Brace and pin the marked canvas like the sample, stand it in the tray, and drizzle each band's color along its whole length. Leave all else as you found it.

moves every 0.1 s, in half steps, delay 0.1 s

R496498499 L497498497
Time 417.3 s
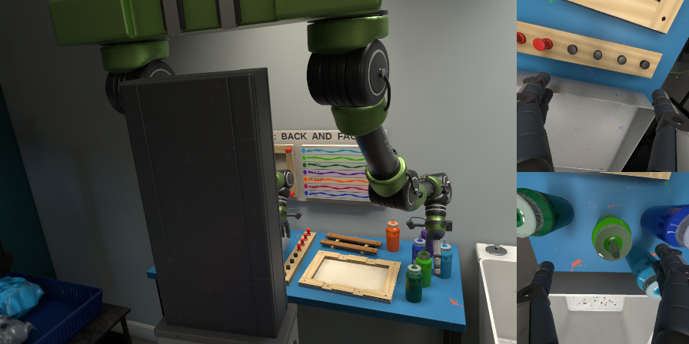C517 R621669526500600500530500595126t500425646i512574647m488574647e572587481 L502669575500600500470500405126t500575645i512426647m488426647e464582524

R497498497507500498500 L501498504505500497500
R493500496514500494500 L508498515513498492500
R492500493533500490500 L518492529529498482500
R489498494552500483500 L524480542545496472500
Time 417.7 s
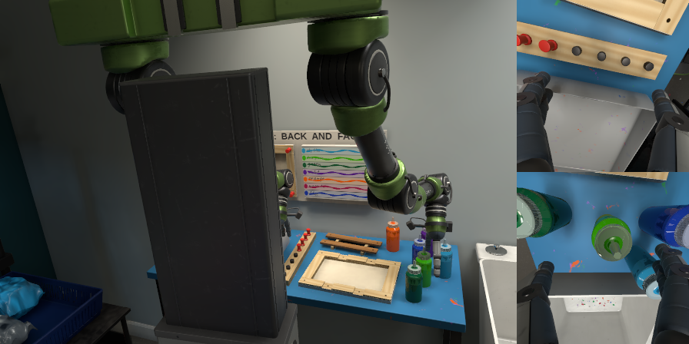C517 R621669527502600507530492595126t500425646i512574647m488574647e569591476 L504669578504600506470507405126t500575645i512426647m488426647e462584522

R500474506557500479500 L524456542556496463500
R517442525551500472500 L517428533561494461500
R541410549537500470500 L490410530555492459500t500492500i500508500m500508500
R558392567519500468500 L447406542543486457500t500488500i500512500m500512500
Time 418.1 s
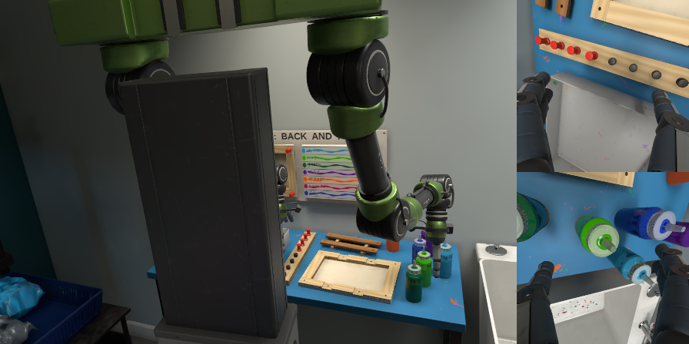C517 R623662530516592536527461588126t500425646i512574647m488574647e559599463 L508659585523590538479543412126t500574646i512427647m488427647e452596507

R557390577506490468500t500507500i500493500m500493500 L403412559529482457500t500488500i500512500m500512500
R532400582495470469500t500512500i500488500m500488500 L377420569519478456500t500489500i500511500m500511500
R492428571491444470500i500489500m500489500 L367426573514478458500t500489500i500511500m500511500
R450462557486424472500t500511499i500490499m500490499 L367428568511478459500t500489500i500511500m500511500
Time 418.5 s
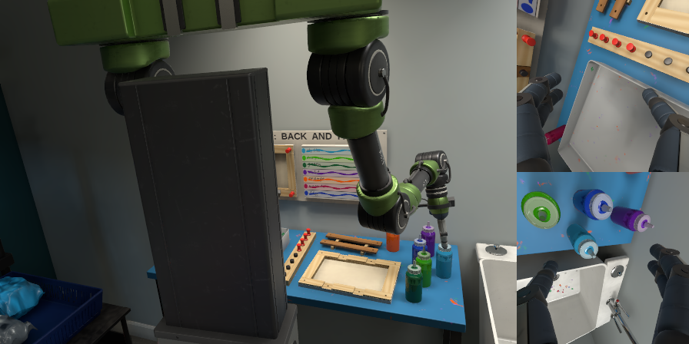C517 R630645544526588540507457590111t500435646i512563647m488563647e562596470 L491645596539575553501557418099t500559646i512443647m488443647e440601500

R421490542485410476500t500511500i500489500m500489500 L378436557510482463500t500489500i500511500m500511500
R409504534483404480500t500511500i500489500m500489500 L406448543507486471500t500489500i500511500m500511500
R407510533483402482500t500512500i500488500m500488500 L438468528504490480500t500489500i500511500m500511500
R407516533481402481500t500511500i500489500m500489500 L470484515t500489500i500511500m500511500
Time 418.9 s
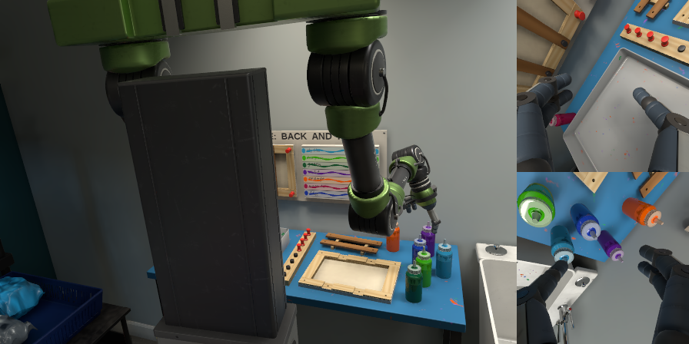C517 R616645551515589543454468583086t500448646i512551647m488551647e554598468 L474635605547565560519559421073t500546646i512455647m488455647e434601500

R411522536481402481500t500511500i500489500m500489500 L489494507t500489500i500512500m500512500
R413526535481402481500t500512500i500488500m500488500 Lt500497500i500502500m500502500
R414532533483402482500t500512500i500488500m500488500 L501498498t500482496i500514498m500514498
R414538531483402482500t500512500i500488500m500488500 Lt500495500i500505500m500505500
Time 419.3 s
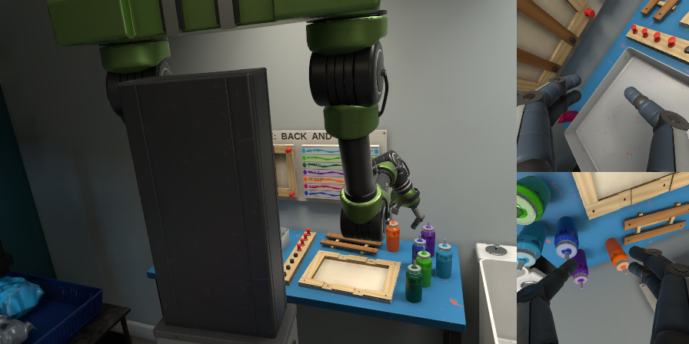C517 R601649557501593537413483546059t500461646i512538647m488538647e548600466 L472635606547564560521558422054t500536646i512464647m488464647e433601501

R417542530483402482500t500511498i500492499m500492499 Lt500481495i500515497m500515497
R421548529483402482500t500502500i500498500m500498500 Lt500503501i500499500m500499500
R423554530483402482500t500509498i500493499m500493499 Lt500504501
R423560532483402482500t500521493i500482496m500482496
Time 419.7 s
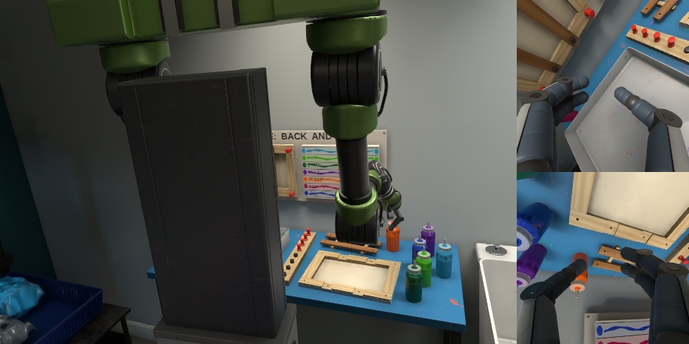C517 R587657562493597525400495492044t500470645i512531646m488531646e545601465 L472635606547564561521558422039t500528644i512472646m488472646e433601501

R423560532483402482500t500505499i500496499m500496499 Li500497501m500497501
R423560530483402482500t500493502i500504501m500504501
R424560528482404484500
R424560528482406484500
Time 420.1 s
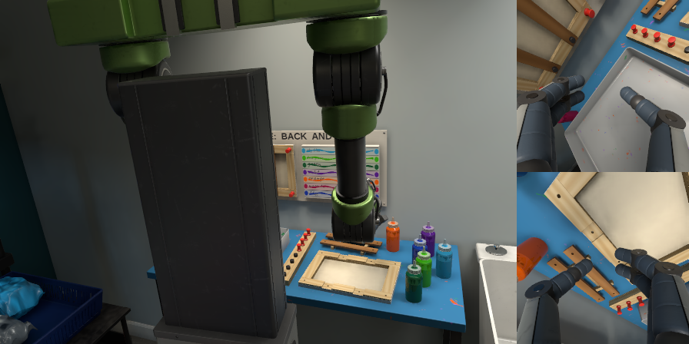C517 R574668568494599510420501440038t500473645i512527646m488527646e543600468 L472635606547564561521558422046t500532645i512469647m488469647e433601501

R433552527486416485500
R450540519489434488500
R467526512494456492500
R484512505497476497500
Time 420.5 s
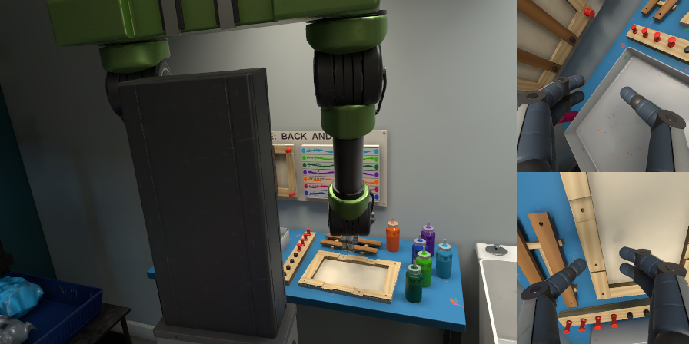C517 R565676571499600500452500412043t500469646i512529647m488529647e542598473 L472635606547564561521558422046t500532645i512469647m488469647e433601501

hold
hold
hold
hold
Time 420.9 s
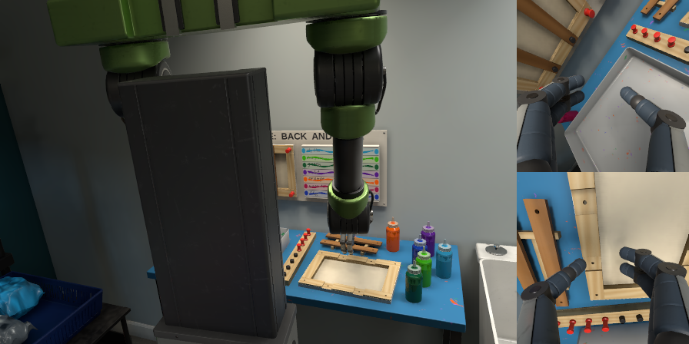C517 R564676572500600500456500410043t500469646i512529647m488529647e542598473 L472635606547564561521558422046t500532645i512469647m488469647e433601501

hold
hold
R499496496
L501496496
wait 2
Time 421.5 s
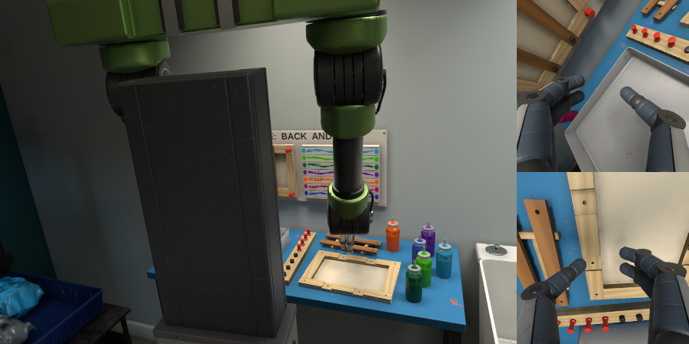C517 R564676572500600500456500410043t500469646i512529647m488529647e542598473 L472635606547564561521558422046t500532645i512469647m488469647e433601500

hold
hold
B506503497
B517508491
B530514484
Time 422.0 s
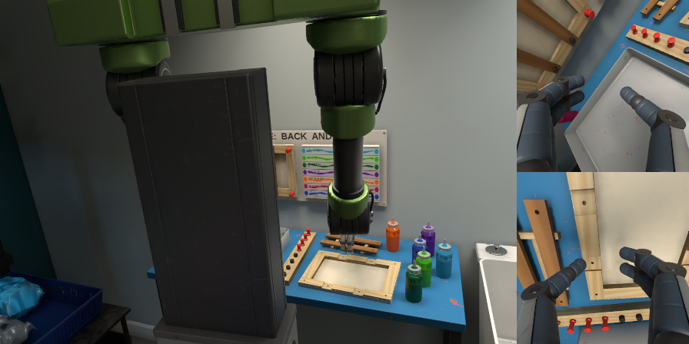C517 R565676572500600500456500410043t500469646i512529647m488529647e542598475 L473634606547564560521559422046t500532645i512469647m488469647e434601504

B540519479
B546522476
B546522475
B542519478
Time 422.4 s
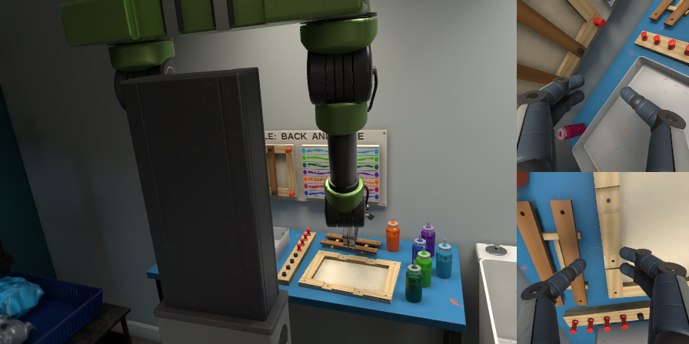C517 R570676585500600500450500413043t500469646i512529647m488529647e542598491 L481635625551564557516558420046t500532645i512469647m488469647e436601526

B533515482
L499490483 B521509489
hold
hold
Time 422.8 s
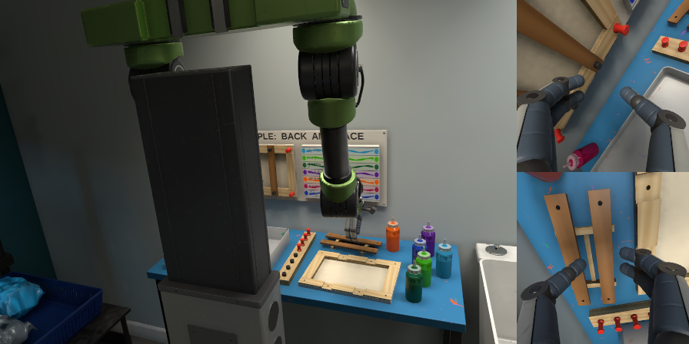C517 R575677595500600499446499416043t500469646i512529647m488529647e542599497 L488635639553565555512558420046t500532645i512469647m488469647e437601537

hold
hold
hold
hold
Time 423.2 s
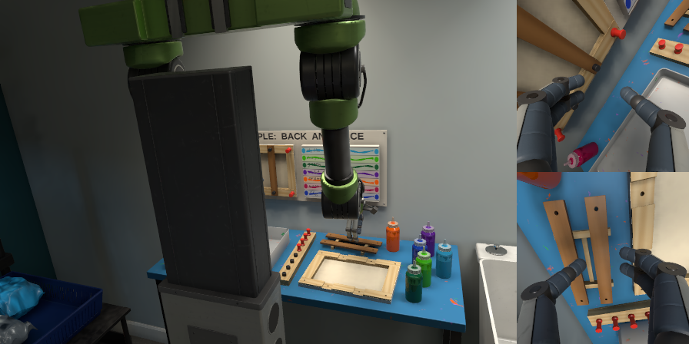C517 R575676592500600500446500416043t500469646i512529647m488529647e542598498 L488634636553564555512559420046t500532645i512469647m488469647e438601537

hold
hold
hold
hold
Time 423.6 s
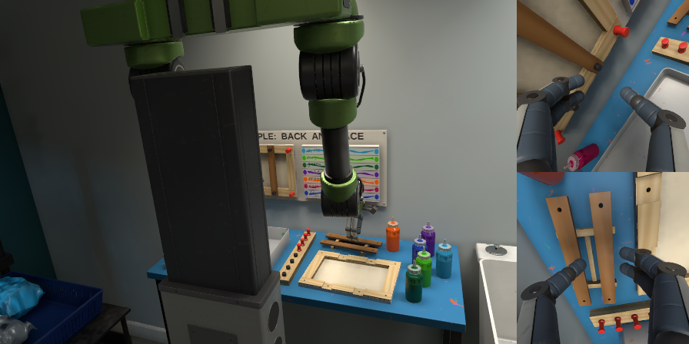C517 R575676594500600500446500416043t500469646i512529647m488529647e542599498 L488635638553564555512558420046t500532645i512469647m488469647e438601537

hold
hold
R500514500
R498530499
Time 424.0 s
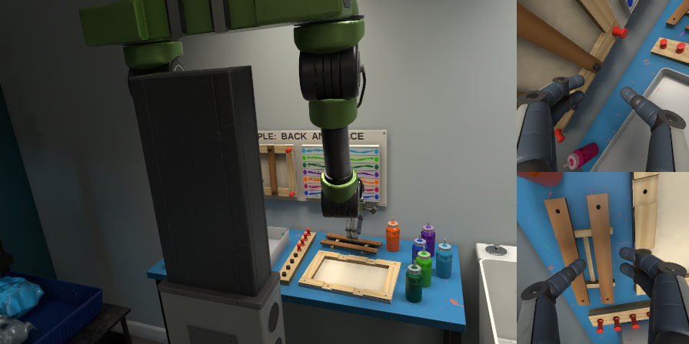C517 R575676593500600500446500416043t500469646i512529647m488529647e542598498 L488635637553564555512559420046t500532645i512469647m488469647e438601537

R496548499
R496558499
R498556499
R499546497t500504500i500496500m500496500
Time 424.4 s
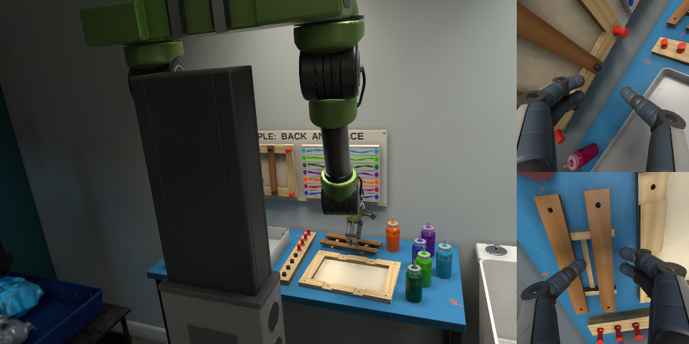C517 R575684594500600500446499416043t500469646i512529647m488529647e543597502 L488635638553564555512558420046t500532645i512469647m488469647e438601537

R501528498t500511500i500489500m500489500
R501512498t500506499i500496499m500496499
Rt500502500i500498500m500498500
Rt500502500i500499500m500499500
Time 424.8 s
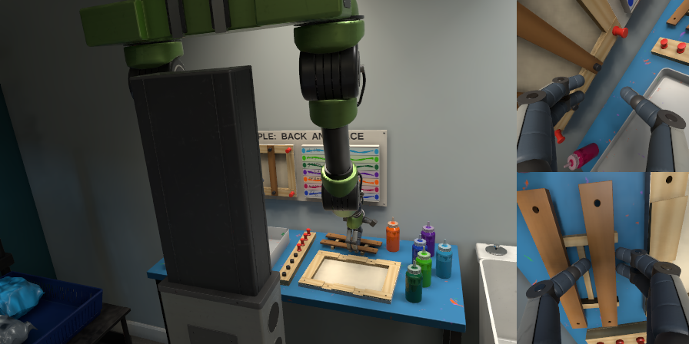C517 R575689594500600500447500416029t500477645i512523646m488523646e544596504 L488635638553564555512558420046t500532645i512469647m488469647e438601537

Rt500510497i500492498m500492498
Rt500518494i500485496m500485496
Rt500501500i500499500m500499500
Rt500507498i500494499m500494499
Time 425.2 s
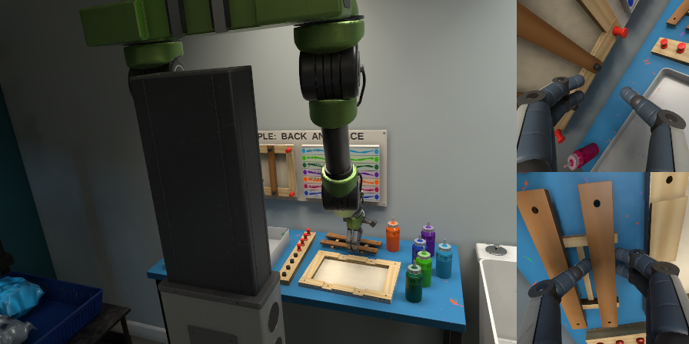C517 R575689594500600500446500416025t500479645i512521646m488521646e544596504 L488635637553564555512558420046t500532645i512469647m488469647e438601537

Rt500515494i500488496m500488496
R499494497t500521491i500484494m500484494
R499478497t500520492
R499462491501506498500i500483494m500483494
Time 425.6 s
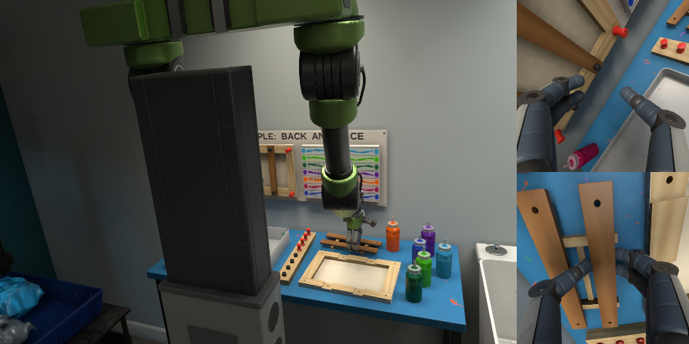C517 R575689594500600500446500416024t500480644i512521646m488521646e544596503 L488635638553564555512558420046t500532645i512469647m488469647e438601537

R495458465500524500500
R490466434500548500500
R486480407500568500500
R483490396500578500500
